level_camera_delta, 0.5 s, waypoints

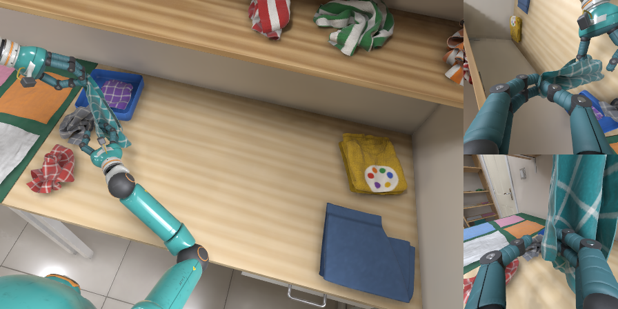R -382 848 605, -53 10 84, 85 1 53, 27, tips 0 -22 145, 12 21 146, -12 21 146. L -362 638 618, 74 65 17, -63 76 -14, 0, tips 0 6 142, 12 -9 145, -12 -8 145. Base. Camera 1842, 5 84 53, 100 -6 0

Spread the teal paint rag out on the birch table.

R504500502500500500485t500507500i500492500m500492500 Lt500479488i500519490m500520490 B501500500
